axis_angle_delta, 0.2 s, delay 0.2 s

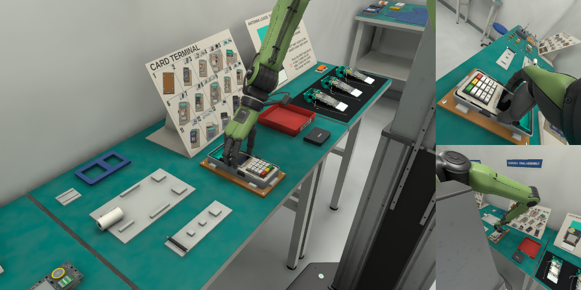R 196 -398 870, 1 0 -100, 100 9 1, 64, tips 15 7 125, 23 85 126, 6 87 125, -10 40 65. Base. Camera 791 93 1443, -59 -57 -57, -70 71 0

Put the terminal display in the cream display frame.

position: -0.1 -0.1 1.3; rotation: 0.00 0.89 -0.45 0.3; gripper: 5.3; thumb: 0.0 0.6 0.0; index: 0.0 -0.4 0.0; middle: 0.0 -0.3 0.0; ring: 0.0 0.0 -0.4
